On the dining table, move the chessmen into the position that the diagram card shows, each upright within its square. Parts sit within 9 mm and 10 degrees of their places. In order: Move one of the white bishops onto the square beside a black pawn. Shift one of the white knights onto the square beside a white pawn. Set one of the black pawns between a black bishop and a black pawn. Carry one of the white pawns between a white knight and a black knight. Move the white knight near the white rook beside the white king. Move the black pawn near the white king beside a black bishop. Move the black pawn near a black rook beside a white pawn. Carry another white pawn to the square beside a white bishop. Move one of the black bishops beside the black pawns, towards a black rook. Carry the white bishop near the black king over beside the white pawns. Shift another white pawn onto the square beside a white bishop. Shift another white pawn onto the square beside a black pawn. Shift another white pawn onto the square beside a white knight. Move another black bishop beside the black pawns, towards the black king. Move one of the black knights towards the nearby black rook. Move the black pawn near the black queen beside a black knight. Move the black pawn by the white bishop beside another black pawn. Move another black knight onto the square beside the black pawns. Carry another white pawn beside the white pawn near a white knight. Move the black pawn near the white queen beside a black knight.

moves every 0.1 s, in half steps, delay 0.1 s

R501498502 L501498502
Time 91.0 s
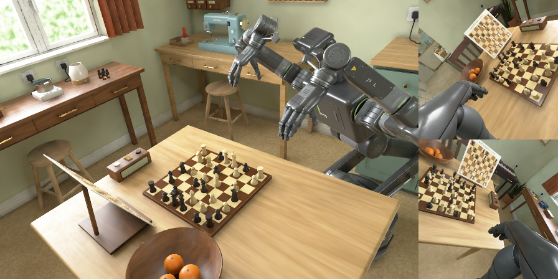C532 R525624554500600500408500461096t515488623i521606624m504606625r487607622l472604602e535610634 L553625451500600500592500540096t515512623i521394624m504394625r487393622l472396602e632619424

hold
Ri501500500r500489501l500498501
R502498501i502500500m501500500r500458494l502476507 L502498501
Ri502500500m502500500r502437467l506446496
Rm502500500r503450448l507439468
Rl505462455
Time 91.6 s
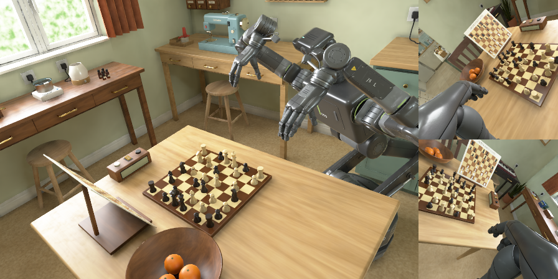C532 R525624554500600500408500461096t515488623i523605624m505606625r488562613l474576609e535609634 L553625451500600500592500540096t515512623i521394624m504394625r487393622l472396602e632619424

Rl501489465
Rl500500486
Rr500501495l501500495
R503492503l501501496 L503492503
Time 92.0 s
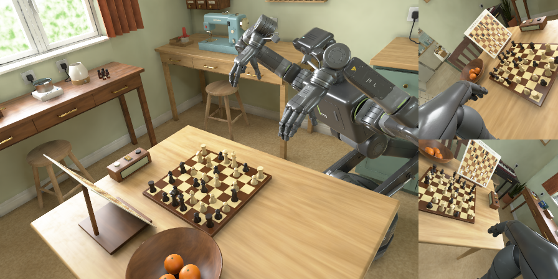C532 R525624554500600500408500461096t515488623i523606624m506606625r490540570l478538563e535609634 L553625451500600500592500540096t515512623i521394624m504394625r487393622l472396602e632619424

R505480504499500502500l500501497e492498491 L505478504499500502500e490498499
R507466504r500500499l500501499e491488489 L507462504e485488500
R508454502e495474490 L507452504499500502500e489474503
R507446504499500502500e500466492 L507444504e492464506
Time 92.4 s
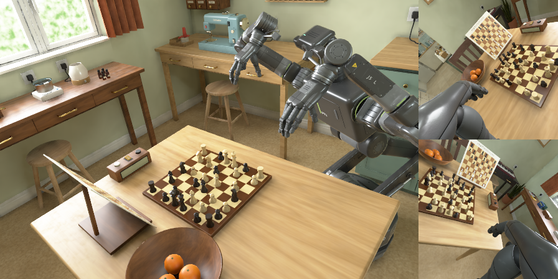C532 R526619554499600500408499461096t515488623i523606624m506606625r490541566l479539560e534606632 L554620451499600500592501539096t515512623i521394624m504394625r487393622l472396602e630616425

R505440504e501464488 L504440501e489462509
R500446500e503466490 L499446502e491462510
R498458499e506468495 L499458502e498466508
R499464502e506470500 L502462501498500501500e502468507
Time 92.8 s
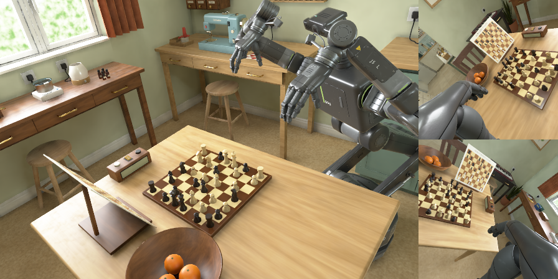C532 R526608554499600500408499461096t515488623i523606624m506606625r490541566l479539560e535599631 L555609451499600500592501540096t515512623i521394624m504394625r487393622l472396602e629608427

R501458502e507468498 L502458501e502466507
R504458501e507466498 L501456502e502464509
R502458501e509464498 L501458502e502462509
R500460500e509466498 L500460500e502464509
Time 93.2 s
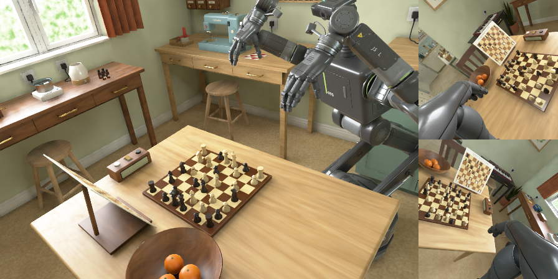C532 R526601554499600500408499461096t515488623i523606624m506606625r490541566l479539560e536594630 L555601451499600499592502539096t515512623i521394624m504394625r487393622l472396602e629603428

R500464500e507472498 L500464500e500468506
R500466500e505474497 L499466502e498472508
R499462502e505472497 L499464502e500470508
R499458502e507466498 L500458500502500501500e499464510
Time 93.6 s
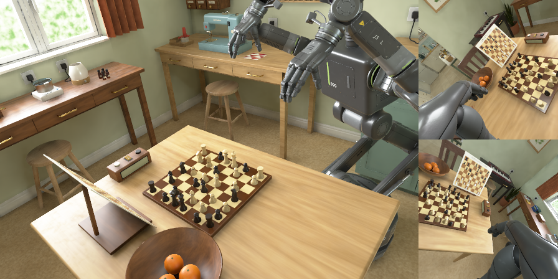C532 R526594554499600500408499461096t515488623i523606624m506606625r490541566l479539560e538587630 L555594451499600499592501539096t515512623i521394624m504394625r487393622l472396602e629596429

R501456502e507464496 L500456500e499462510
R500456500501500498500e506466493 L500456500501500498500e495462511
R498460499e503472490 L498460501e492468512
R496466499e502476492 L496466501e493472510
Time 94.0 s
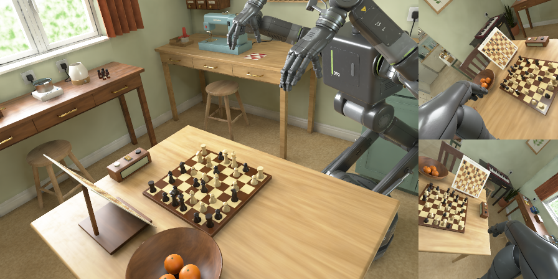C532 R526584554499600500408500461096t515488623i523606624m506606625r490541566l479539560e539579629 L554585451500600500592500539096t515512623i521394624m504394625r487393622l472396602e629587432

R498476501e502486494 L498476501e495484509
R499488502e497500491 L500488500e490500505
R500498500 L500498500
hold
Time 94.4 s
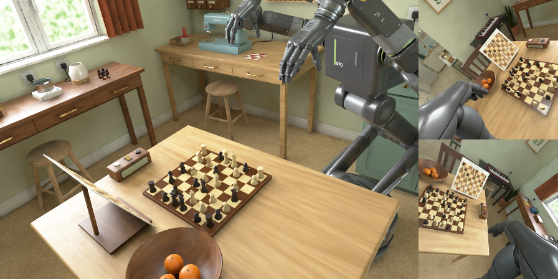C532 R525580554500600500408500461096t515488623i523606624m506606625r490541566l479539560e539577628 L554581451500600500592500539096t515512623i521394624m504394625r487393622l472396602e628585433

L502494501500500500500
hold
hold
B501500501
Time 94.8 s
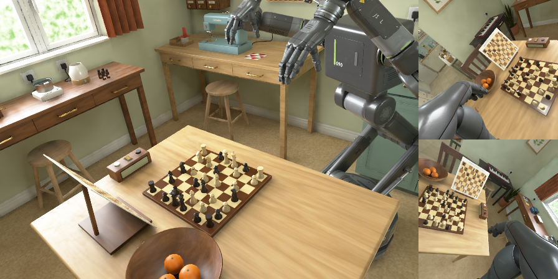C532 R525581553500600500408500461096t515488623i523606624m506606625r490541566l479539560e539578627 L553581451500600500592500539096t515512623i521394624m504394625r487393622l472396602e627586433

B507500508
B518501520
R496500499501500498500 L496500499 B531503533
B541504544
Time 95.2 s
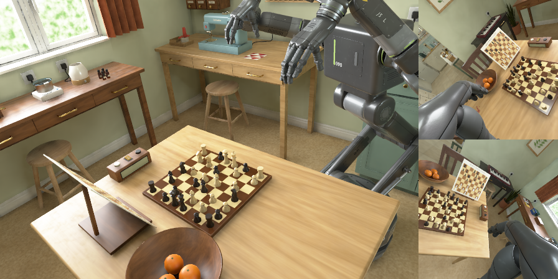C532 R522580548499600500410499457096t515488623i523606624m506606625r490541566l479539560e530578619 L555580446500600500590501543096t515512623i521394624m504394625r487393622l472396602e628586429

B549505552
B555505559
B559506563
B559506565
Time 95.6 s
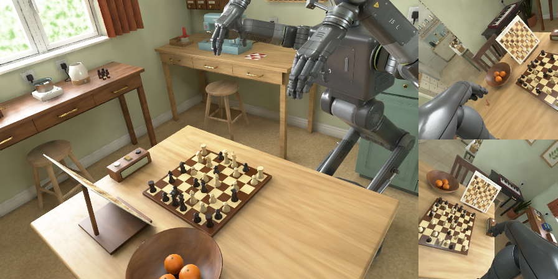C532 R507581518500600500417500444096t515488623i523606624m506606625r490541566l479539560e503578587 L554581422500600500583500556096t515512623i521394624m504394625r487393622l472396602e631586417

B557506563
B553505557
B546505550
B538504541
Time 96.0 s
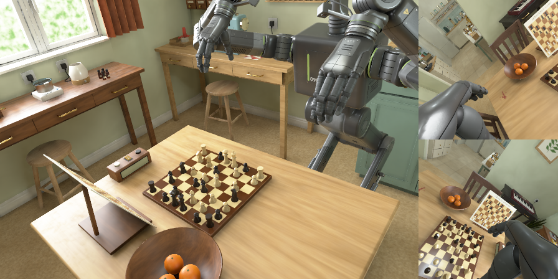C532 R497581485500600501427501432096t515488623i523606624m506606625r490541566l479539560e486578559 L559582398500600500573500568096t515512623i521394624m504394625r487393622l472396602e635586407

B527502529
B515501516
hold
hold
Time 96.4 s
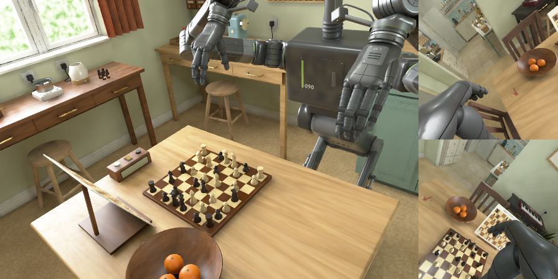C532 R494581465500600501434501425096t515488623i523606624m506606625r490541566l479539560e476577538 L564582384500600500566500575096t515512623i521394624m504394625r487393622l472396602e639585401

hold
hold
hold
hold
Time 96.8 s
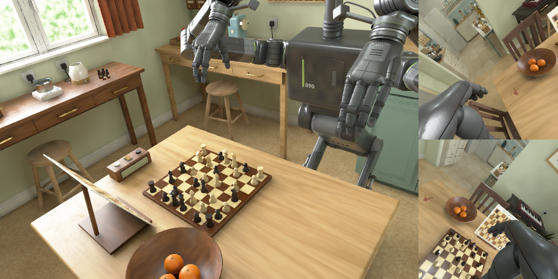C532 R495580467500600500434500425096t515488623i523606624m506606625r490541566l479539560e476578539 L565581386500600500566500575096t515512623i521394624m504394625r487393622l472396602e639586401

hold
hold
hold
hold
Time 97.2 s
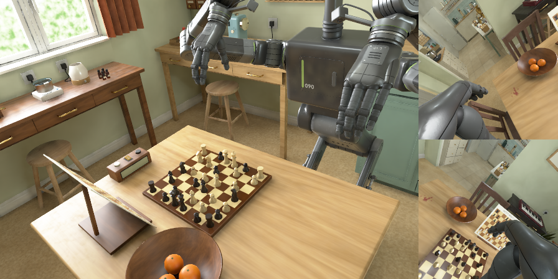C532 R495580466500600500434500425096t515488623i523606624m506606625r490541566l479539560e476577539 L564581385500600500566500575096t515512623i521394624m504394625r487393622l472396602e639586401

R499514502t500502501i500495501m500498500e495504515
R498532501500498500500t500507501i500489501m500492500e495502524
R496544501t500511501i501486501m500488500e493506531
R495546503498496499500t500513501i501488500m500488500e495504532
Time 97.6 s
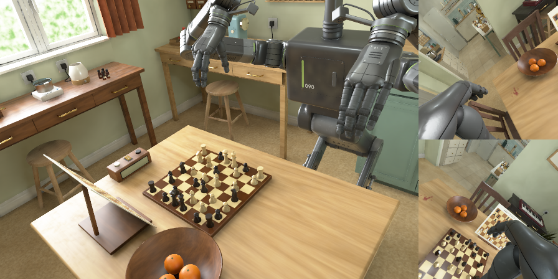C532 R495584466500600501434500425096t515491624i523599625m506603625r490541566l479539560e476578541 L564581385500600500566500575096t515512623i521394624m504394625r487393622l472396602e638586401

R497556503500496500500t500512500i500489500m500488500e491518529
R495558503500496500500t500512500i500489500m500488500
R494566500500496500500t500512500i500488500m500488500
R494562500t500512500i500488500m500488500
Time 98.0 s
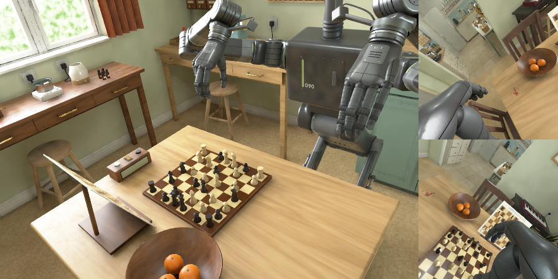C532 R493596466500600501436500423060t515508624i524582626m506585625r490541566l479539560e474583548 L564581385500600500566500575096t515512623i521394624m504394625r487393622l472396602e639586401

R496564501500496500500t500511500i500488500m500488500
R496562501500496500500t500509500i500494500m500488500
R496564501500496500500t500509500i500494500m500495500
R496564501498496499500t500505500m500495500
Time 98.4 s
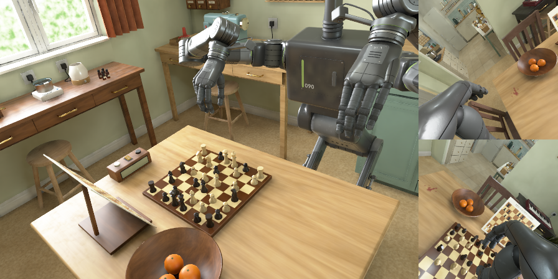C532 R492610466500600501438500421034t515521625i524570626m506570625r490541566l479539560e472591551 L564581385500600500566500575096t515512623i521394624m504394625r487393622l472396602e639586401

R494564500498496499500t500504500m500496500
R494562500500496500500t500502499i500497499m500498499
R495562503500496500500t501512497i499493498m500494498r500500498l500500498
R495562503500496500500t500502500i500499500m500499500r500499500l500500499
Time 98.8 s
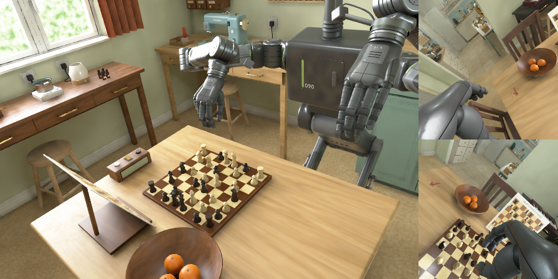C532 R491622465500600500440500420025t515526624i524566625m506567625r490541566l479539560e472596553 L564581385500600500566500575096t515512623i521394624m504394625r487393622l472396602e639586401

R496562501t500508498i499497499m500496499r500500498l500500499
R496562501499496502500t499496501i500504501m500502501r500500501l500500501
R496564501
R494562500500496500500
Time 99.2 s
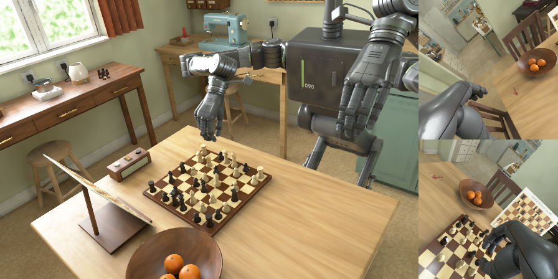C532 R490635465500600500442500418015t515533623i523563624m506563624r490540565l479539559e472603556 L564581385500600500566500575096t515512623i521394624m504394625r487393622l472396602e639586401

R494562500500496500500t500498501
R494566500498496499500
R494578500498496499500
R492590500500496500500e505532512
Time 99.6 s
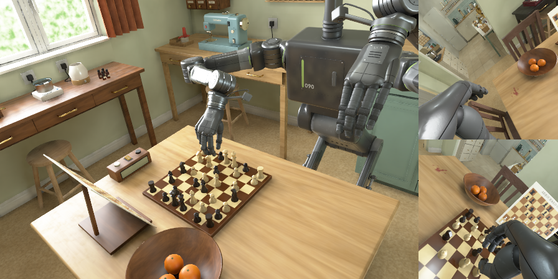C532 R488650465500600500445500416023t515528624i523566625m506566625r490540566l479539560e472611560 L564581385500600500566500575096t515512623i521394624m504394625r487393622l472396602e639586401

R494584500500496500500
R496566501500496500500
R498538501
R499512502
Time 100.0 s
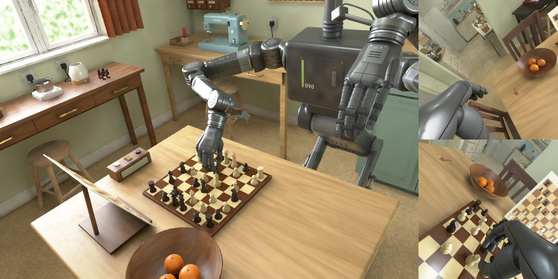C532 R487666465500600501447501415023t515528625i523566625m506566625r490540566l479539560e473616561 L564581385500600500566500575096t515512623i521394624m504394625r487393622l472396602e639586401

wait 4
R502496501
hold
hold
R501496502
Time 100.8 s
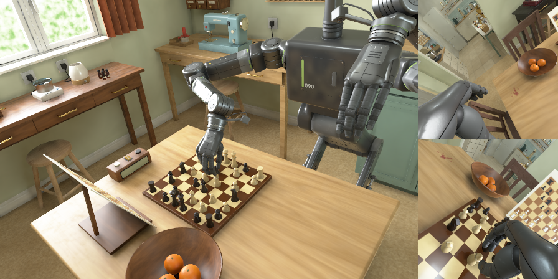C532 R487667465500600500447500415023t515528625i523566625m506566625r490540566l479539560e473616561 L564581385500600500566500575096t515512623i521394624m504394625r487393622l472396602e639586401

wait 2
R501522502t500506500i500495500m500495500
R501542502499498502500
R501540502t500506500i500495500m500495500
R499518502t500505500i500495500m500495500
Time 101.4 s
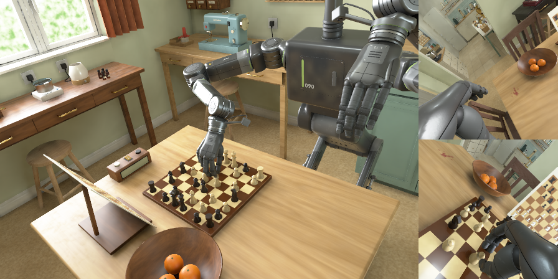C532 R487672465500600500448500414014t515533625i523562626m506561625r490540566l479539560e474619561 L564581385500600500566500575096t515512623i521394624m504394625r487393622l472396602e639586401

Rt500502500i500499500m500499500
Rt501506498i500497499m500499499r500500499l500500499
R501492502t502510496i499496498m500497498r500500497l501500497
R502482501t502511496i499494498m500496498
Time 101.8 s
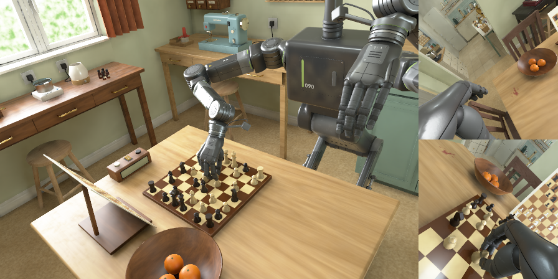C532 R487673465500600500448500414012t515534625i524561626m506560625r490540566l479539559e474619562 L564581385500600500566500575096t515512623i521394624m504394625r487393622l472396602e639586401

R502468501t501511497i499493498m500495498r500500497l501501497
R502464501i499492498r500500497l501500498
R501476502r500500497l500500498
Rr500500497l500500498
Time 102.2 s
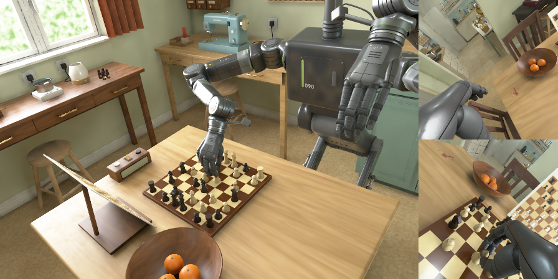C532 R487668465500600500448500414010t515535624i524561626m506559625r490540562l479540555e474617562 L564581385500600500566500575096t515512623i521394624m504394625r487393622l472396602e639586401

hold
R500496500r500501497l500501498
hold
R506500514
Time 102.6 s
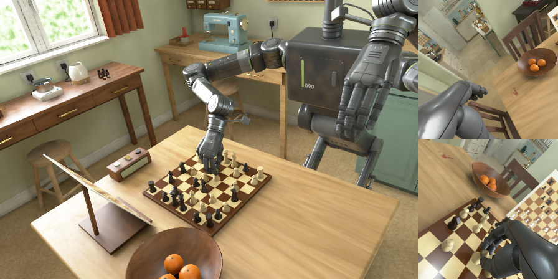C532 R487668465500600500448500414010t515535624i524560626m506559625r491541558l479540553e474617562 L564581385500600500566500575096t515512623i521394624m504394625r487393622l472396602e639586401

R517508541r499501498l500501498
R523516555
R521524550e506500542
R514526531m500496499r500502499e503498526
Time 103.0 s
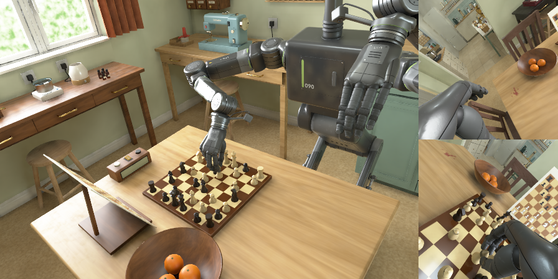C532 R490671474499600500448500414010t515535624i524560626m506559625r490542556l478541551e475617569 L564581386500600500566500575096t515512623i521394624m504394625r487393622l472396602e639585401

R506522514501500498500e503502511
R501512502
hold
hold
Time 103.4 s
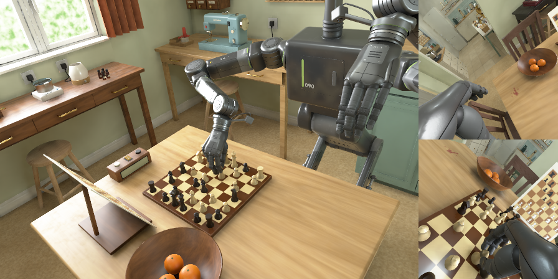C532 R491673475500600500448500414010t515535624i524560626m506559625r490543556l478541551e475617571 L564581385500600500566500575096t515512623i521394624m504394625r487393622l472396602e639585401

hold
Rt502511496
Rt502509497i499495498m500498499
Rt501503499i500498499m500499499
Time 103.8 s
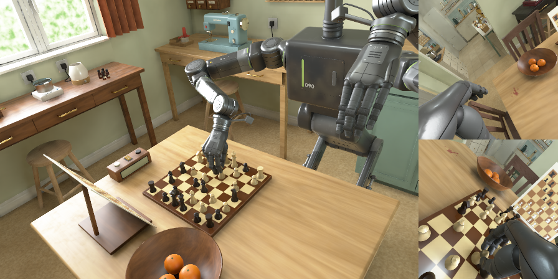C532 R491673475500600500448500414010t515535624i524560626m506558625r490543556l478541551e475617571 L564581385500600500566500575096t515512623i521394624m504394625r487393622l472396602e639585401

R501500502t500499500i500501500m500501500
R501498502i500502500m500502500
Rt500499500i500502500m500502500
Rt500498500i500503500m500503500
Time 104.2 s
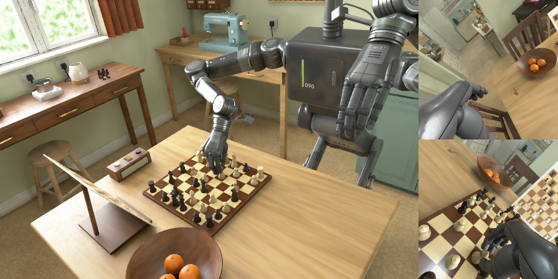C532 R491674475500600500448500414013t515533624i524562626m506560625r490543556l478541551e475617571 L564581385500600500566500575096t515512623i521394624m504394625r487393622l472396602e639585401

R500494500t500494500i500505500m500505500r500499501l500499501
R500486500t500495500i500504500r500499502l501497503
R499476504t500497500i500502500r500498506l500498505
R494460515499498502500r500499504
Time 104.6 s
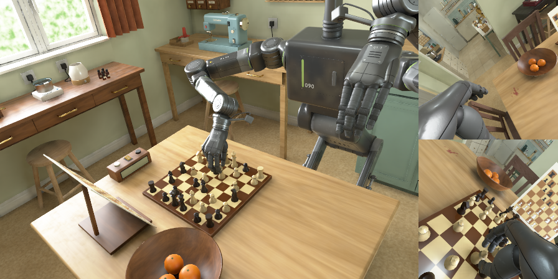C532 R490671476500600500448500414023t515528624i524566626m506565625r490542558l479539554e475616571 L564581385500600500566500575096t515512623i521394624m504394625r487393622l472396602e639585401

R485452531499494502500r500499506l500500502
R468468559500486500500r500499505l500501503
R455496581501480498500
R452512584500480500500
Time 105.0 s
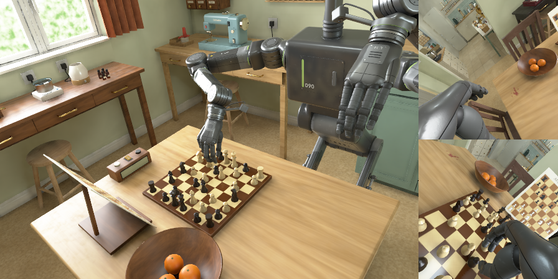C532 R484666486500600500456500410023t515528624i524566626m506565625r490540565l478540558e478610585 L564581385500600500566500575096t515512623i521394624m504394625r487393622l472396602e639585401

R461514568498482499500r500500501l501500501
R478510539
R492504512500496500500l501500501
Rl500499501
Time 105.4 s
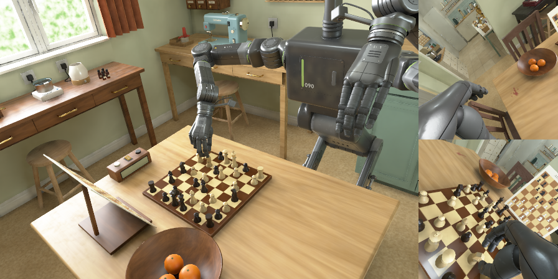C532 R479668495500600499463499407023t515527624i524566625m506565625r490540566l479540559e482606595 L564581386500600500566500575096t515512623i521394624m504394625r487393622l472396602e639585401

R502496499
hold
R501510502t500505500i499494500m500496501
R502534501
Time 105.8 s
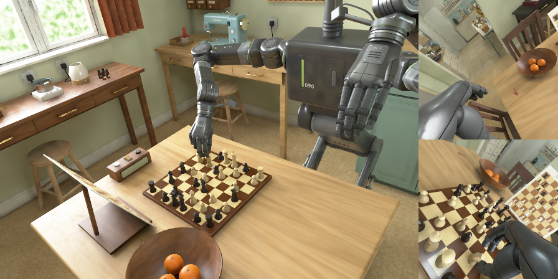C532 R479669495500600500463500407021t515528624i524565626m506565625r490540566l479539559e482607595 L564581385500600500566500575096t515512623i521394624m504394625r487393622l472396602e639585401

R504540501t500505500i500494500m500495500
R504528501t500505500i500494500m500494500
R500510500t500504500i500494500m500494500
Rt500505500i500494500m500494500
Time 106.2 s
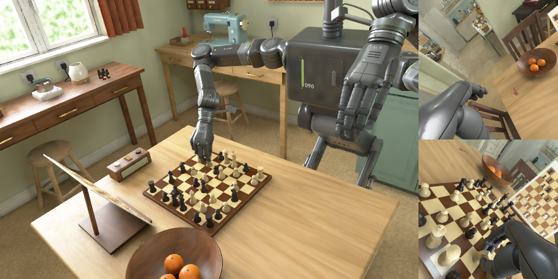C532 R479675495500600500463500407009t515534625i524558626m506558626r490540566l479539559e482608594 L564581385500600500566500575096t515512623i521394624m504394625r487393622l472396602e639585401

R502498501t500502499i500498499m500499499
Rt501506498i499497498m500498498r500500499l500500499
R502494501t501511496i499496498m499496497r500500497l501500497
R502486501t502513496i499495498m499495497
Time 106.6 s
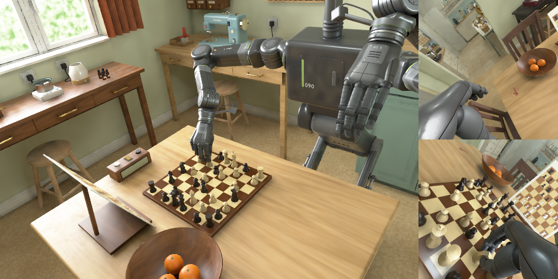C532 R479675495500600500463500407006t515535624i524556625m506557625r490540565l479539558e482608594 L564581385500600500566500575096t515512623i521394624m504394625r487393622l472396602e639585401

R502474501t501511496r500500497l501501497
R502466501i499494498m500495498r500500497l501501497
R502468501r500500497
Rr500500497l500500498
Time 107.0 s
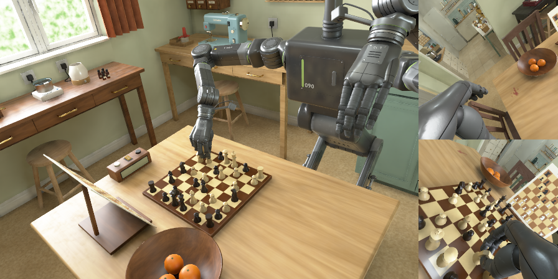C532 R479670495500600500463500407006t515536624i524556625m506557625r490540561l479540555e482607595 L564581385500600500566500575096t515512623i521394624m504394625r487393622l472396602e639585401

hold
Rr500501497l500500498
hold
R501498498
R491504483i498494498r499501499l500501499
R482512468
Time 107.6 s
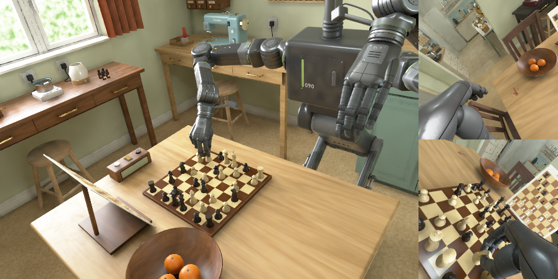C532 R479669494500600500463500407006t515536624i524556625m506557625r491541557l479540552e482607594 L564581385500600500566500575096t515512623i521394624m504394625r487393622l472396602e639585401

R483522466
R488526478r500501499l500501499
R495522490500500500500e493504488
R499512498
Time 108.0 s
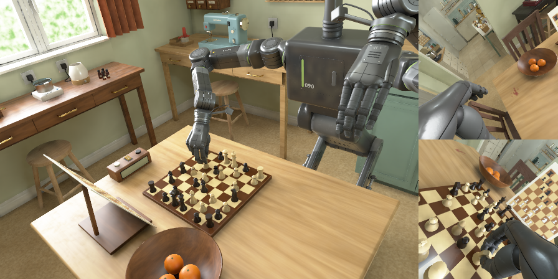C532 R475674488500600500463500407006t515536624i523556625m506557625r490542557l478541551e479610588 L564581385500600500566500575096t515512623i521394624m504394625r487393622l472396602e639586401

R502502501
hold
hold
hold
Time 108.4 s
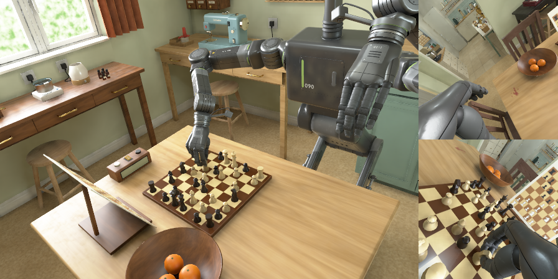C532 R475675488500600500463500407006t515536624i523556625m506557625r490542556l478542551e479610588 L564581385500600500566500575096t515512623i521394624m504394625r487393622l472396602e638586401

Rt501505499i500497499m500497499
Rt500501500i500500501m500499500
Rt500499500i500501500m500501500
Rt500499500i500502500m500502500
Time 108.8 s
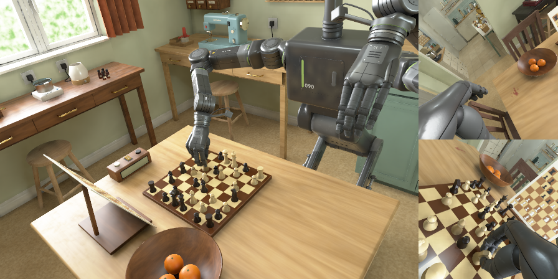C532 R475675488500600500463500407008t515534624i524557626m506557625r490542556l478542551e479610588 L564581385500600500566500575096t515512623i521394624m504394625r487393622l472396602e638586401

R502496501t500498499i500503499m500503499
R502494501t500498500i500503500m500503500
R502488501t500494500i500508500m500507500r500500503l500499503
R502480501t500496500r500499504
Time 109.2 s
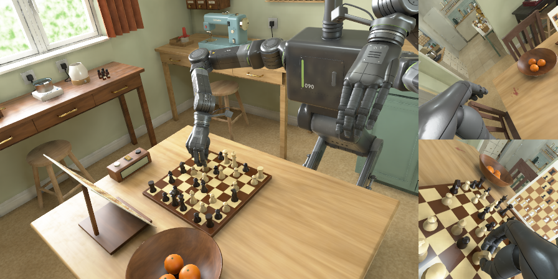C532 R475674488500600500463500407015t514531624i524561626m506562625r490542557l478541551e479610588 L564581385500600500566500575096t515512623i521394624m504394625r487393622l472396602e638586401

R500462500r500497505l501498506
R498450493500498500500t501499500r500499505l500499504
R489460467500492500500r500500504l500500503
R480482440500486500500r500501503l500500502
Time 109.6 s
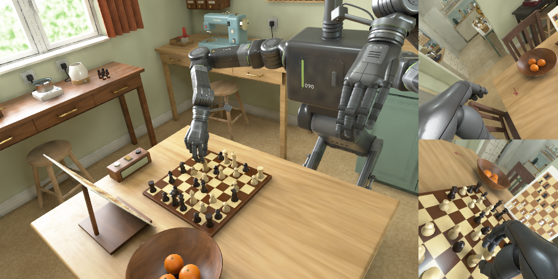C532 R474667486500600500465500406022t515528624i524566626m506566625r490540563l478540557e478609587 L564581386500600500566500575096t515512623i521394624m504394625r487393622l472396602e638586401

R475506424500482500500r500500502
R473520421500482500500r500500502
R476524432499484502500l501500501
R482520447499488502500r500500501e489510445
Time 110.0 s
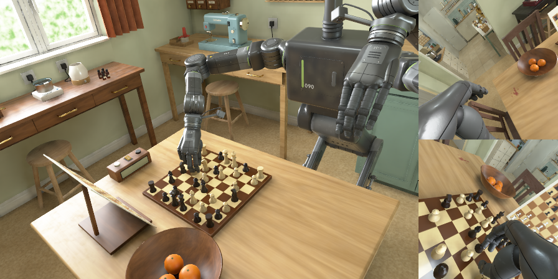C532 R469670470500600500477500403023t515528624i524566626m506566625r490540566l478539558e474613572 L564581385500600500566500575096t515512623i521394624m504394625r487393622l472396602e638586401

R490510472
R497500489
hold
hold
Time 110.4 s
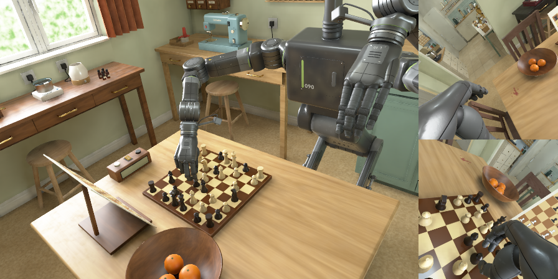C532 R467671466500600500480500402023t515528624i524566626m506566625r490540566l479540559e474613568 L564581385500600500566500575096t515512623i521394624m504394625r487393622l472396602e638586401

hold
R501518502500498500500t500504501i500494500m500495501
R501534502t500509500m500495500
R501534502t500504500i500494500m500495500
